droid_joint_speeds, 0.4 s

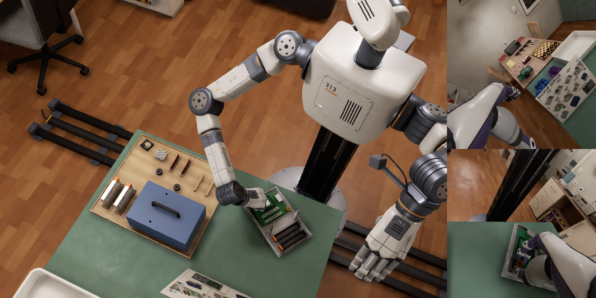R joints 45 33 -78 88 90 -79 -100, 369 -105 36, 1 0 -100, -84 53 0, 10, tips 15 34 125, 24 59 126, 7 59 125, -10 40 66, -21 39 59. L joints 109 54 -66 104 82 -102 47, 523 261 602, 0 0 -100, -100 0 0, 96, tips 15 12 123, 21 -106 124, 4 -106 125, -13 -107 122, -28 -104 102. Torso joints 782. Base. Camera 954 171 1487, -42 -30 -86, -62 79 3

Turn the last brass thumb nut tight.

[-0.34, 0.41, 0.23, 0.44, -0.23, 0.92, 1.31, 1.00, 0.004, 0.026, -0.011, -0.003, -0.011, -0.006, -0.003, -0.008, -0.007, 0.000, -0.001, -0.008, 0.001, 0.000, -0.007, 0.00, 0.01, 0.00, -0.01, 0.00, 0.01, -0.02, 0.00, 0.000, 0.000, 0.000, 0.000, 0.000, 0.000, 0.000, 0.000, 0.000, 0.000, 0.000, 0.000, 0.000, 0.000, 0.000, -0.002, 0.000, 0.000, 0.000]
